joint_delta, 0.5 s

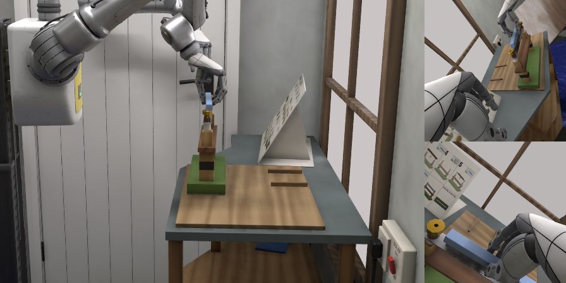R joints 124 36 -105 111 -98 67 -68, 518 14 263, -2 1 -100, 99 -17 -2, 11, tips 15 32 135, 27 58 135, 6 59 135, -11 61 131. L joints 52 100 -41 116 124 -60 -31, 525 401 305, 0 0 -100, -50 87 0, 20, tips 14 -26 134, 16 -76 135, 7 -47 80, -11 -43 71. Torso joints 716. Camera 232 -1849 609, 15 96 -25, 99 -15 1

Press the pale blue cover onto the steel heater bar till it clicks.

R498491497500500509524489t505540483i494482492m500490495r500495498 L500500500500500501500501t500499500i500500500m500500500r500500500
